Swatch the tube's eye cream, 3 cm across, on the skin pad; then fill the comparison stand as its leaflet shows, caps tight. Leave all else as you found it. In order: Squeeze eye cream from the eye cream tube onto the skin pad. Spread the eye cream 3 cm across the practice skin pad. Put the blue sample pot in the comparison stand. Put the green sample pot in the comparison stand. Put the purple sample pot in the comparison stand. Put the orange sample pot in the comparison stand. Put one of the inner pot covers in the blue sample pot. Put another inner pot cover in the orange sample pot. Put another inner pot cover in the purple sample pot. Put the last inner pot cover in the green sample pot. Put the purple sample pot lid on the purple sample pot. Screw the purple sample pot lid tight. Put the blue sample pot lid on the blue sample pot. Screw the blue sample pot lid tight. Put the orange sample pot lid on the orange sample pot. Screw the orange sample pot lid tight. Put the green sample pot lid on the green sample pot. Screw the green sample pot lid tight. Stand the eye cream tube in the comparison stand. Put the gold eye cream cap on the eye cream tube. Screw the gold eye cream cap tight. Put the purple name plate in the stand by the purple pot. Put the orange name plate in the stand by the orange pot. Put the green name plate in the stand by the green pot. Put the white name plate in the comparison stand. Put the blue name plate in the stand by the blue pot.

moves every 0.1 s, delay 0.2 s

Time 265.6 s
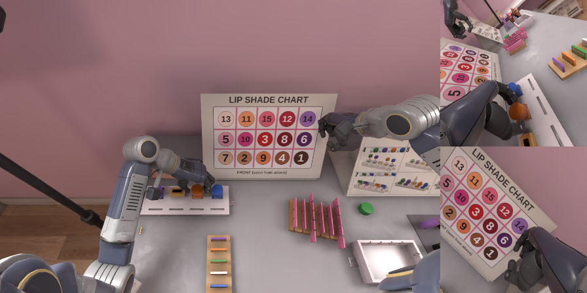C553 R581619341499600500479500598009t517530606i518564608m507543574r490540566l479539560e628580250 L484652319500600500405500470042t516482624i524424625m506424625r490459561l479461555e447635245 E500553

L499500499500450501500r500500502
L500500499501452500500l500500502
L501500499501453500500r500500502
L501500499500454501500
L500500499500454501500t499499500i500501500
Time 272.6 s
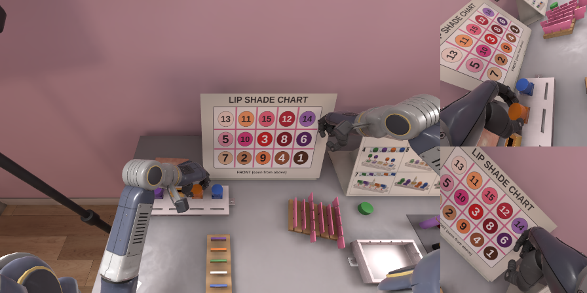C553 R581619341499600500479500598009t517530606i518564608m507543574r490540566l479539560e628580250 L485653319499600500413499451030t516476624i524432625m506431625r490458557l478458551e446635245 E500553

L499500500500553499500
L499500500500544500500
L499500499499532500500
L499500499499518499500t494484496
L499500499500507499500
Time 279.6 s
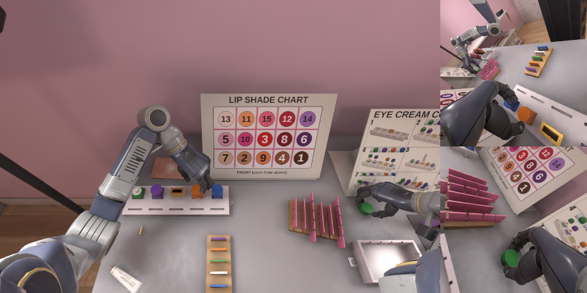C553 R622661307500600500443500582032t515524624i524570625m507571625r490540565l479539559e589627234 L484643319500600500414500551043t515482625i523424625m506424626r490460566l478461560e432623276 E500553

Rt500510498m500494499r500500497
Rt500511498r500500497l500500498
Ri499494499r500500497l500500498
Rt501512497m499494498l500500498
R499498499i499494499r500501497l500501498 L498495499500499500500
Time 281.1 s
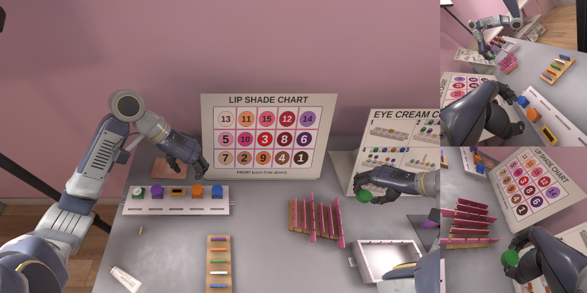C553 R608641312501600500428500570030t515525624i524570625m506570625r490543556l478541551e596624238 L480622319500600500401500516043t515482625i523424625m506424626r490460566l478461560e416615278 E500553

R453497515500485501500 L485479499500483500500e482489496
R453499515501486500500 L481481499500484500500e482490493
R454499515501487500500 L477484499500484500500e479489489
R458499513500489501500 L475490499500485500500e483494486
R464499511500492501500 L475495499500487500500e489501484
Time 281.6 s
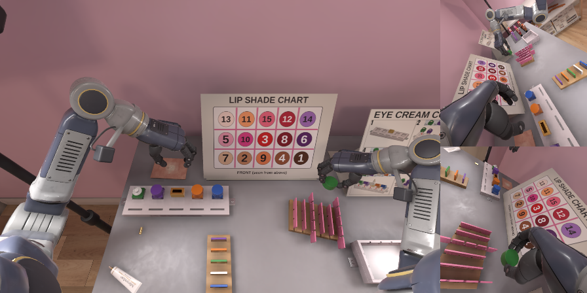C553 R582639321501600500412500547030t515525624i524570625m506570625r490543556l478541551e596623247 L472611319499600500401499483043t515482625i523424625m506424626r490460566l478461560e405609274 E500553

R473500508501495500500 L478498499500491500500e492502485
R481500505501497500500 L482499499500494500500e492498488
R489500503 L489500499500497500500e493497492
hold
L500499499
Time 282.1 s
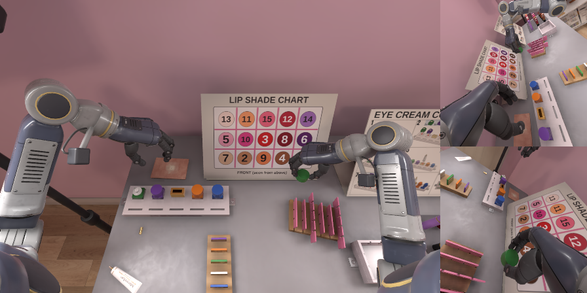C553 R567639326500600500407500536030t515525624i524570625m506570625r490543556l478541551e595623253 L460609319500600500406500465043t515482625i523424625m506424626r490460566l478461560e401608267 E500553

hold
R500499499
hold
B499500500
B492500500
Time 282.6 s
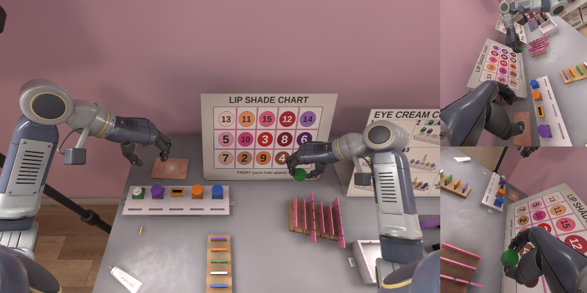C553 R566639326500600500407500536030t515525624i524570625m506570625r490543556l478541551e595623253 L460609319500600500406500465043t515482625i523424625m506424626r490460566l478461560e400608267 E500553

B479500500
B464500500
B453500500
B445500500
B441500500
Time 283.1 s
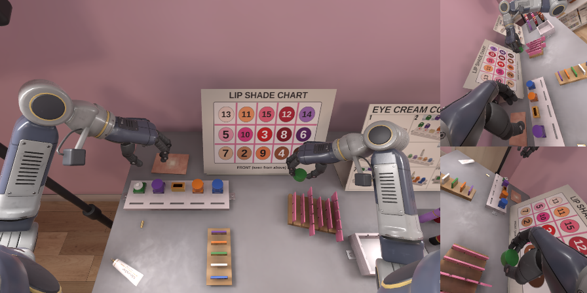C553 R566639325500600500407500536030t515525624i524570625m506570625r490543556l478541551e595623247 L460609318500600499406500465043t515482625i523424625m506424626r490460566l478461560e400608261 E500553

B442500500
L500501502 B446500500
B453500500
B463500500
B475500500
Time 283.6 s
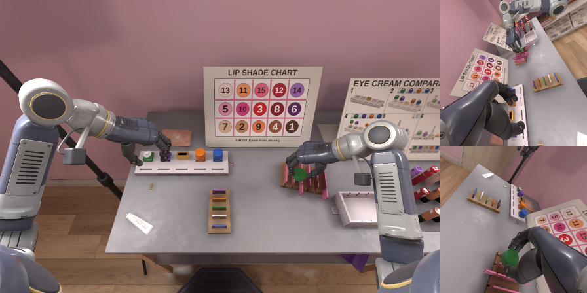C553 R566639327500600501407500536030t515525624i524570625m506570625r490543556l478541551e595623251 L460609320500600500406500465043t515482625i523424625m506424626r490460566l478461560e400608265 E500553

B489500500
hold
hold
hold
hold
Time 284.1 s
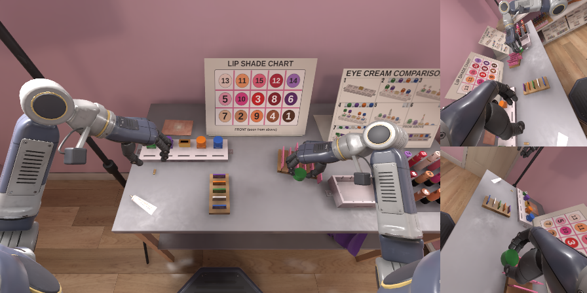C553 R566639327500600501407500536030t515525624i524570625m506570625r490543556l478541551e595623253 L460609320500600500406500465043t515482625i523424625m506424626r490460566l478461560e400608267 E500553

Rt500515496
hold
hold
hold
B500502500
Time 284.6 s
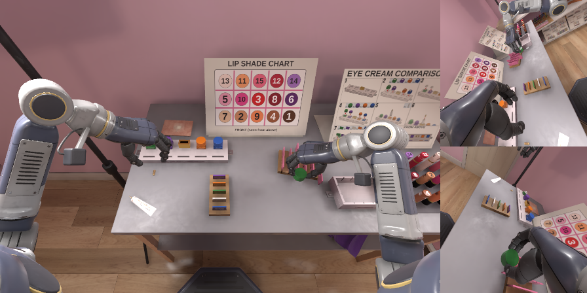C553 R566639326500600501407500536030t514525624i524570625m506570625r490543556l478541551e595623253 L460609319500600500406500465043t515482625i523424625m506424626r490460566l478461560e400608267 E500553

L500499498 B500510500
B500522500
B500534500
B499544500
B499552499
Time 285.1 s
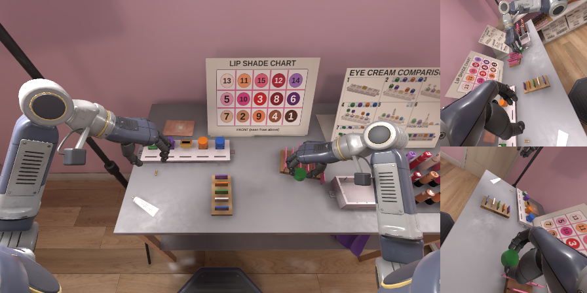C553 R565639326499600500407499536030t514525624i524570625m506570625r490543556l478541551e591623253 L459609319499600500406499465043t515482625i523424625m506424626r490460566l478461560e396608266 E500553

B499558499
B499562499
B499563500
B500561500
B500557500
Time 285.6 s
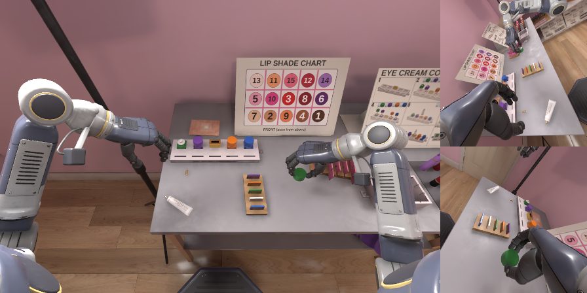C553 R566639326500600500407500536030t514525624i524570625m506570625r490543556l478541551e592623253 L460609319500600500406500465043t515482625i523424625m506424626r490460566l478461560e397608267 E500553

B499552499
B499544499
Rt502515496 B500534500
B500523500
B500511500
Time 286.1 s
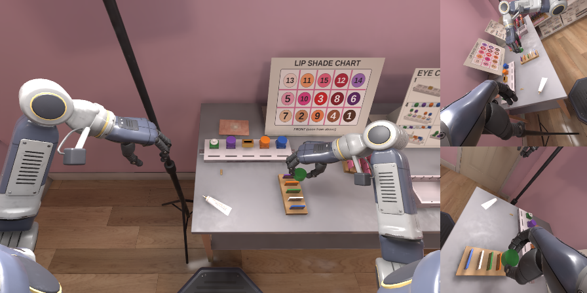C553 R567639326501600500407500536030t514525624i524570625m506570625r490543556l478541551e595623253 L460609319500600500406500465043t515482625i523424625m506424626r490460566l478461560e400608267 E500553

hold
hold
hold
hold
hold
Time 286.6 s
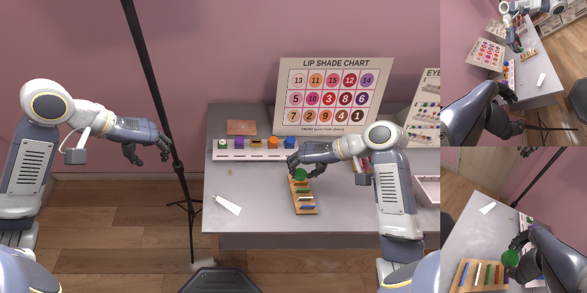C553 R566639326500600500407500536030t515525624i524570625m506570625r490543556l478541551e595623253 L460609319500600500406500465043t515482625i523424625m506424626r490460566l478461560e400608267 E500553

hold
hold
hold
R496496502
R489492507500499500500
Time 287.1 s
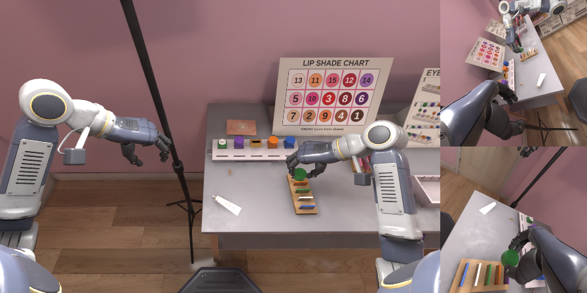C553 R566639326500600500407500536030t515525624i524570625m506570625r490543556l478541551e595623253 L460609319500600500406500465043t515482625i523424625m506424626r490460566l478461560e400608267 E500553

R480492514500498500500
R472495520500497500500
R465497526500496500500
R460498529501495500500
R458499530501494500500
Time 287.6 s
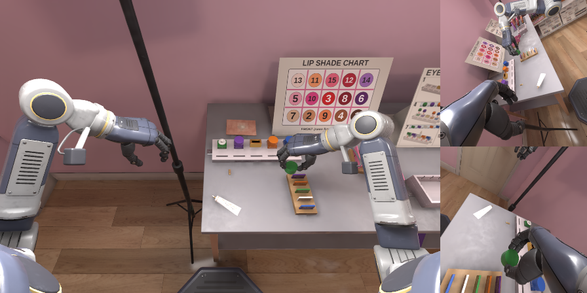C553 R556636334500600500405500533030t515525624i524570625m506570625r490543556l478541551e596619265 L460609319500600500406500465043t515482625i523424625m506424626r490460566l478461560e400608267 E500553

R458499530501494501500
R457499530501493501500
R457499530501493500500e483479540
R458500531501494500500e479477539
R459501530501494501500
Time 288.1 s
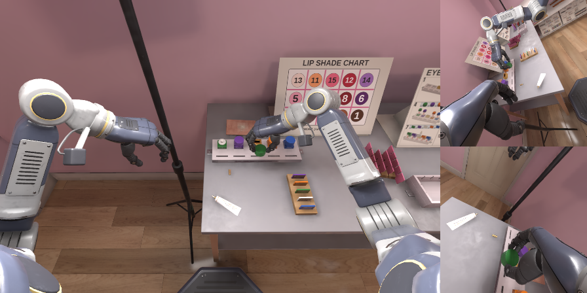C553 R532636351500600500402500521030t515525624i524570625m506570625r490543556l478541551e589609287 L460609319500600500406500465043t515482625i523424625m506424626r490460566l478461560e400608267 E500553

R459503530501494501500
R461507529501495500500t503514496m500492497
R469514522501496500500
R479520515501497501500
R490520508501498501500
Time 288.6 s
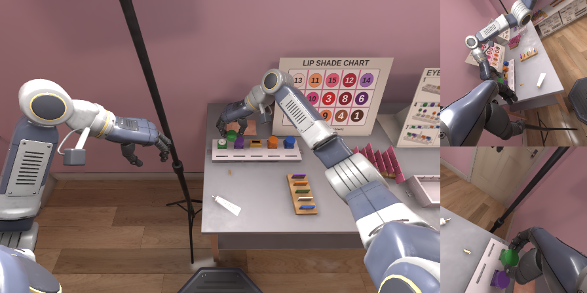C553 R510639367500600499400500510030t516525624i524570625m506570625r490543556l478541551e572598303 L460609319500600500406500465043t515482625i523424625m506424626r490460566l478461560e400608266 E500553

R498516502t500515497m500493498
R501509499501499500500
hold
hold
hold
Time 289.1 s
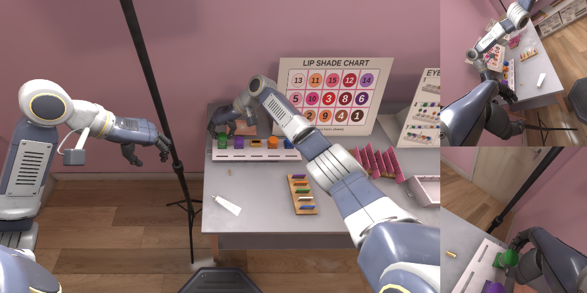C553 R506647371500600500400500507030t515524624i524569625m506570625r490543556l478541551e567598304 L460609319500600500406500465043t515482625i523424625m506424626r490460566l478461560e400608266 E500553

hold
R502499498
hold
hold
hold
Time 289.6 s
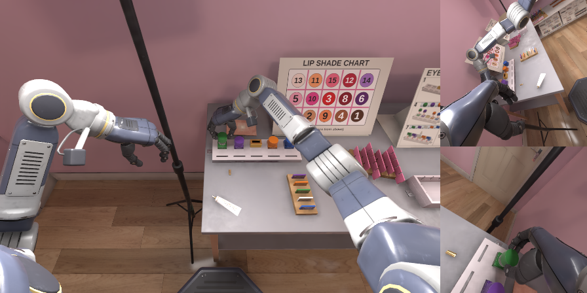C553 R506647370500600500400500507030t515524624i524569625m506570625r490543556l478541551e567599304 L460609319500600500406500465043t515482625i523424625m506424626r490460566l478461560e401608266 E500553

R501500499
R501502498
R500504498
R501505498
R501504499
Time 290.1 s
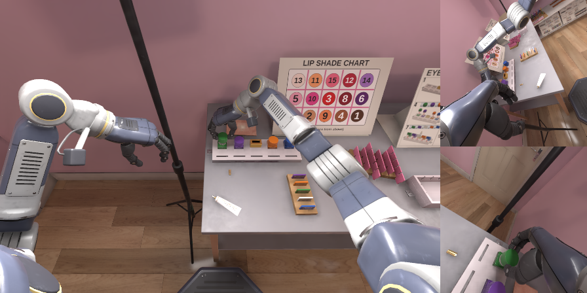C553 R506648370500600500400500507030t515524624i524569625m506570625r490543556l478541551e567599304 L460609319500600500406500465043t515482625i523424625m506424626r490460566l478461560e401608266 E500553

R501504499
R500503499
R500504499
R500503499
hold
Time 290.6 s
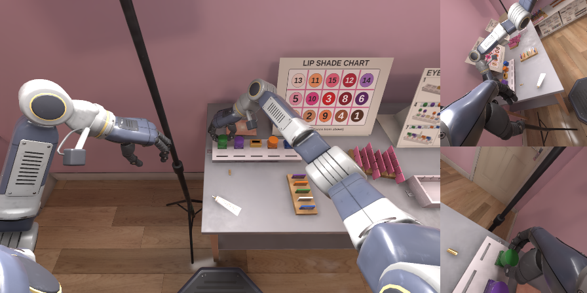C553 R506651370500600500400500507030t515524624i524569625m506570625r490543556l478541551e567600303 L460609319500600500406500465043t515482625i523424625m506424626r490460566l478461560e401608266 E500553

hold
R501501498
R501502498
R501502499
R501503499500504500500
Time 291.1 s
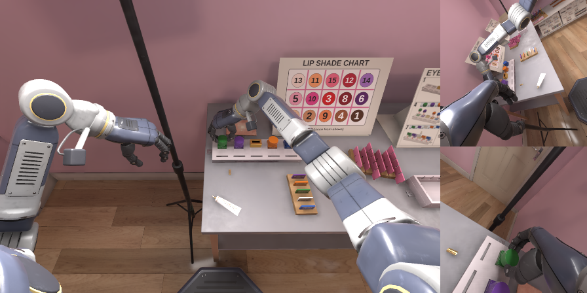C553 R506651370500600500400500507030t515524624i524569625m506570625r490543556l478541551e567600303 L460609319500600500406500465043t515482625i523424625m506424626r490460566l478461560e401608266 E500553

R500503499500520499500t501514497i499494499m500494498e513512490
R500504499499537499500
R500501499500544501500
R501500498501544501500
R501500498500544500500
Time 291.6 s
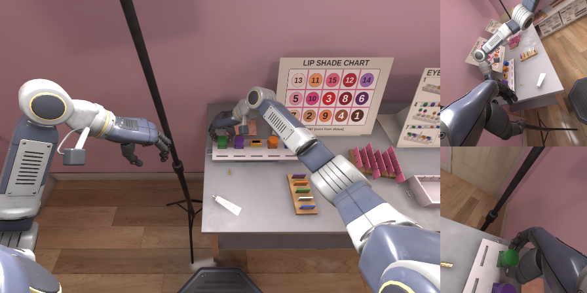C553 R506652370500600500410501543030t515525624i524569625m506570625r490543556l478541551e573607296 L460609319500600500406500465043t515482625i523424625m506424626r490460566l478461560e401608266 E500553

R501500499500545500500
R500500499500546500500
R500500499500547500500
R501500499500548499500e472497508
R501500499500548499500
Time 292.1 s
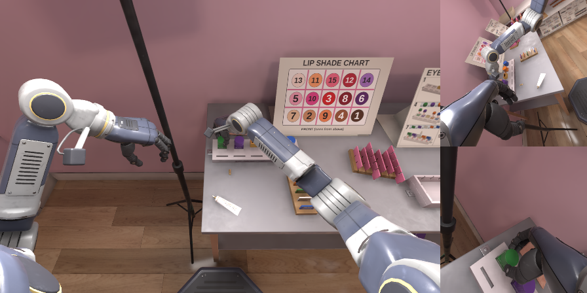C553 R506652370499600500473500596030t515525624i524570625m507570625r490543556l478541551e568615291 L460609319500600500406500465043t515482625i523424625m506424626r490460566l478461560e401608267 E500553

R501500500500548499500
R500500500500547500500t501512497m500494498
R500500499500532500500t500505499i500497499m500497499
Rt500499500i500501500m500501500
R502499498500500500500t500498500i500502500m500502500
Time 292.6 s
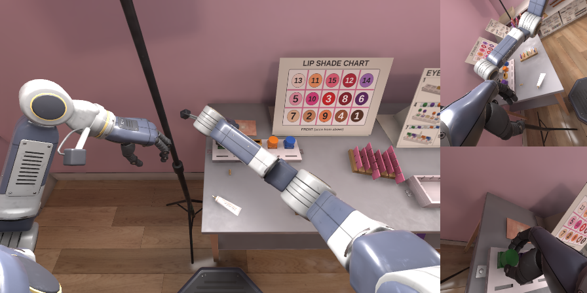C553 R505653371500600500557500582031t515525624i524570625m507570625r490543556l478541551e549609297 L460609319500600500406500465043t515482625i523424625m506424626r490460566l478461560e401608266 E500553

R502499498500495500500t500497500i500503500m500503500
R501499499500482500500t500496500i500504500m500504500e517505497
R500499499500465500500t500495500i500504500r500499502l500499502
R501499499500457500500r500498506l501498505
R502499499500455500500r500499505l500499504e535509489
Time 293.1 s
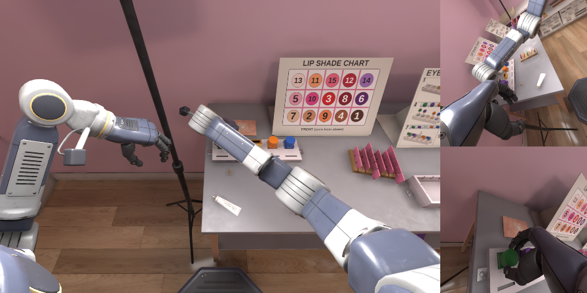C553 R506652370500600500544500590039t515520624i524574625m507575625r490543556l478541551e557612295 L460609319500600500406500465043t515482625i523424625m506424626r490460566l478461560e401608266 E500553

R501499499500454501500r500499503
R501499499500454501500r500500502l500500502
R501498500501455501500r500500502
R501499500500456501500r500500502
R501499500500457501500r500500502l500500502
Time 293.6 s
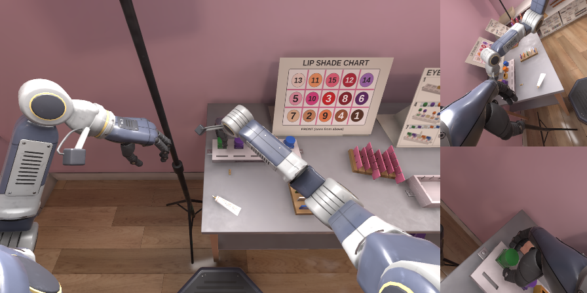C553 R506652370501600500460501592043t515517624i524576625m507576625r490541562l478540556e572613291 L460609319500600500406500465043t515482625i523424625m506424626r490460566l478461560e400608266 E500553

R501498500500457501500r500500502
R501498500500456501500t501502500i500499500r500499503l501499502
R500498500500455501500t501507499i499497500m500497500r500499501l501500500
R500498500500464501500t500505500i500496500m500496500r500499501l501500501
R499498499500481501500t500504500i500496500m500496500l500500501
